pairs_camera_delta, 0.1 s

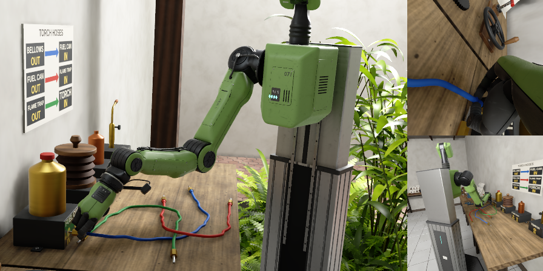R -307 257 1278, -49 83 28, -23 19 -96, 0, tips 17 37 105, 18 57 109, 7 45 63, -10 43 55. Base. Camera 558, 6 -98 -21

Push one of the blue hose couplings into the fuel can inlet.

position x=-15 y=-6 z=+1 rotation rx=+0.3 ry=+0.4 rz=+0.5 thumb thumb_x=+2 thumb_y=+14 thumb_z=-7 index index_x=+3 index_y=-13 index_z=-8 middle middle_x=+0 middle_y=+0 middle_z=+0 ring ring_x=+0 ring_y=-1 ring_z=+1 | base forward=+0 left=+0 turn_left=+0.0
